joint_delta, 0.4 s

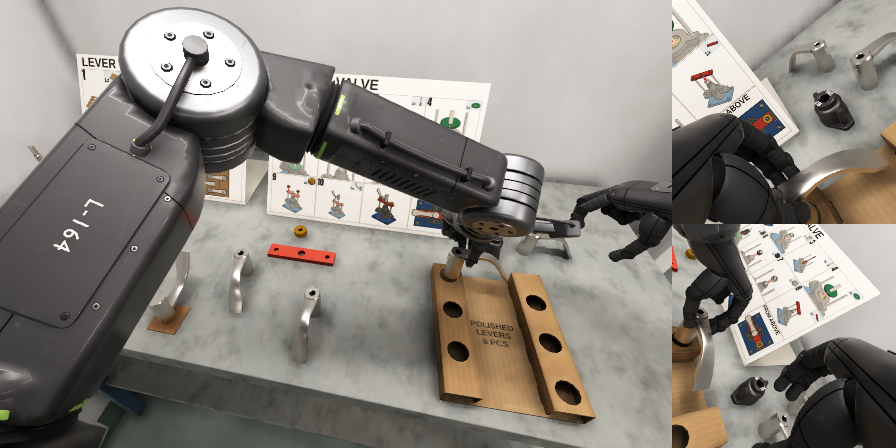R joints 114 79 -103 114 103 -53 -7, 493 -281 1041, 11 9 -99, 76 64 14, 44, tips 13 11 104, 20 67 105, 5 68 105, -8 34 55, -18 33 50. L joints 115 -3 -113 91 80 -64 103, 498 -131 971, -6 -10 -99, -100 -3 6, 16, tips 13 -24 105, 20 -52 105, 6 -53 105, -8 -36 48, -18 -35 44. Torso joints 674. Base. Camera 135 14 1349, 71 14 -69, 20 -98 0

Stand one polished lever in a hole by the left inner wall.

R501500501500501499501499t500500500i500499500m500500500r500501500l500500500 L453497523498438450491485t501493499i499504499m500502499r500500500l500500500 T499 B500500500
